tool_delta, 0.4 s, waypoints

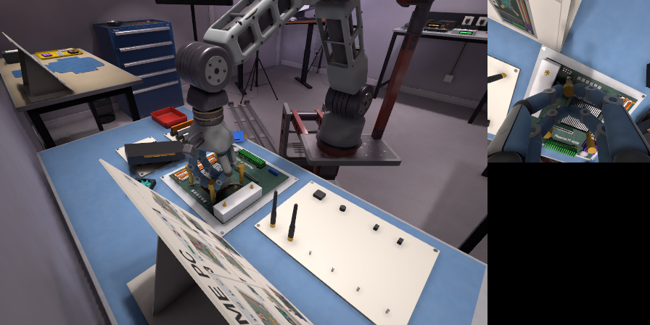R -70 361 438, 0 100 -1, -94 0 34, 11, tips 18 -14 146, 18 14 146, -18 6 143, -18 -6 143. Base. Camera 439, 0 59 81, 100 1 0

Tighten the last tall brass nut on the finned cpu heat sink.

R507487499500500602489t500513494i500482492m500490495r500510495 B500500500
